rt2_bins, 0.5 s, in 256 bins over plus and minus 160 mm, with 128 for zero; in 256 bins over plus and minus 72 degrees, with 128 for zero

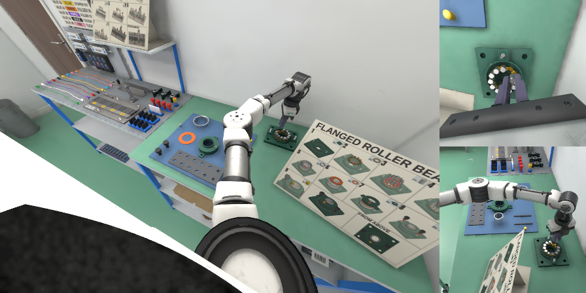R 909 -4 926, 0 0 -100, 97 23 0, 12. Base. Head 26 50. Camera 240 33 1439, 58 28 -77, 44 -90 0

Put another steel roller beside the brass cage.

0 130 124 124 128 128 129 237 128 128 128 128 128
